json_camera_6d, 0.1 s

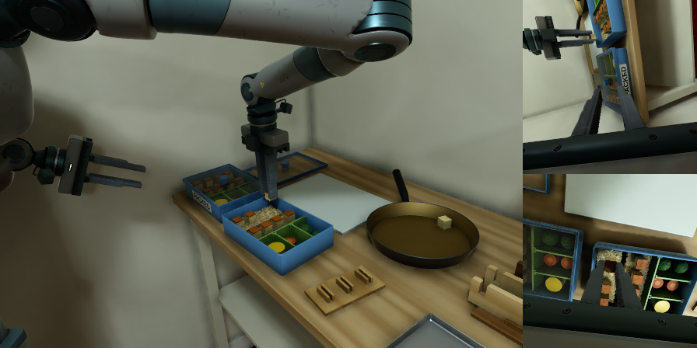R 19 43 943, 9 91 41, 60 28 -75, 20. L -305 6 924, 85 19 49, -30 94 18, 30. Base. Camera 512, -9 -91 -41
{"right": {"position": [0.019, 0.043, 0.943], "rotation": [0.794, -0.313, 0.521, 0.602, 0.282, -0.747], "gripper": 0.020}, "left": {"position": [-0.305, 0.006, 0.924], "rotation": [0.422, 0.298, -0.856, -0.304, 0.936, 0.176], "gripper": 0.030}, "base": [0.000, 0.000, 0.000]}

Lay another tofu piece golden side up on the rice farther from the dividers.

{"right": {"position": [0.023, 0.064, 0.955], "rotation": [0.793, -0.323, 0.517, 0.602, 0.279, -0.748], "gripper": 0.019}, "left": {"position": [-0.305, 0.006, 0.924], "rotation": [0.422, 0.298, -0.856, -0.304, 0.936, 0.176], "gripper": 0.030}, "base": [0.000, 0.000, 0.000]}
